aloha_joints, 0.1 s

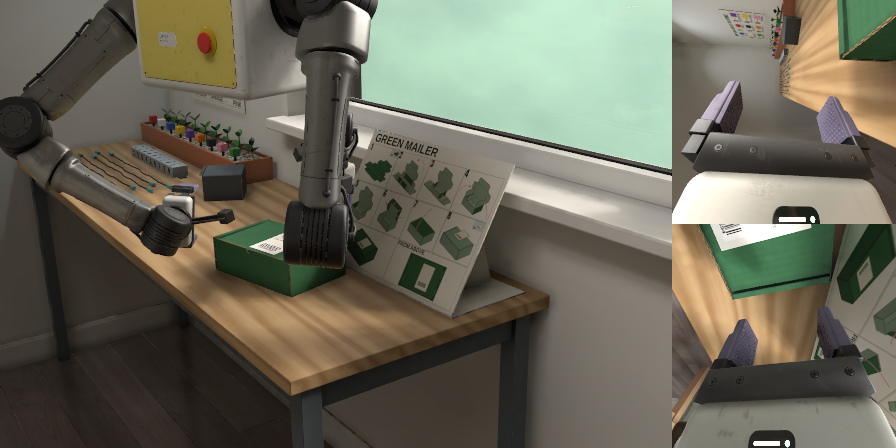R joints -24 13 -39 140 0 -107 131, 156 -78 935, 1 15 -99, 100 -1 0, 75. L joints -56 14 -44 107 65 92 25, 15 181 926, 76 64 -11, -14 0 -99, 94. Torso joints 498. Base. Camera -932 -1156 1421, 68 66 -31, 69 -73 -3
[-0.976, 0.242, -0.771, 1.864, 1.130, 1.607, 0.445, 1.00, -0.420, 0.220, -0.682, 2.435, 0.006, -1.876, 2.280, 0.80, 0.498, 0.000, 0.000, 0.000]

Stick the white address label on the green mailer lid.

[-0.976, 0.242, -0.770, 1.864, 1.130, 1.607, 0.445, 1.00, -0.432, 0.258, -0.599, 2.474, 0.096, -1.871, 2.254, 1.00, 0.497, 0.000, 0.000, 0.000]
